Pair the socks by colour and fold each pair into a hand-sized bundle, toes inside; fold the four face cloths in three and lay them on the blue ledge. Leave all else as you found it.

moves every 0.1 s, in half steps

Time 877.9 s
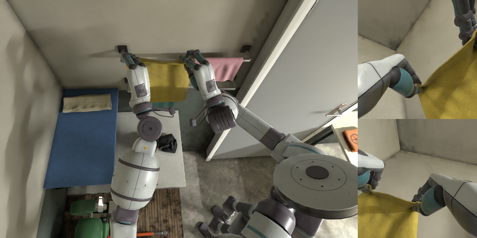C561 R516640390451514586493401512000t520546654i533560654m506563655e581740411 L468639385460514591506599487000t520456654i527437655m506439654e471708231

R465506496498500498500 L463506496498502498500
R453508496498500498500 L450510494498504498500
R440510494495498497500e479498481 L440512492496504499500
R434512493495498497500e476498480 L434514493496504499500
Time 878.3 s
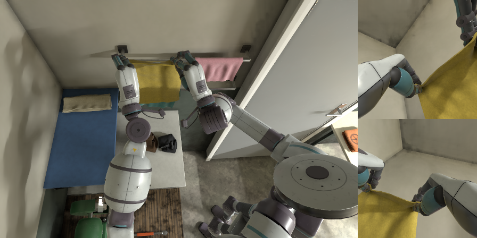C561 R508642389451516586492401514000t520546654i533560654m506563655e578740408 L461640385462516591506599485000t520456654i527437655m506439654e471709228

R434514493496498499500e476500476 L432514493496504499500
R434518495496498499500e476504476 L432518495493504497500
R434516495495498497500e478502475 L434516493493504497500
R434520495495498497500e478502475 L434518493496504499500
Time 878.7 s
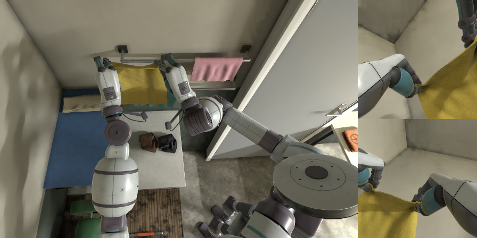C561 R494645388451520585490402518000t520546654i533560654m506562655e572740402 L446644383465520591507598481000t520456654i527437655m506439653e472708225

R436520494 L434520493498504498500
R436524494498498498500 L434526495498504498500
R437524498 L435526497
R437528498500496498500 L437528500498502498500
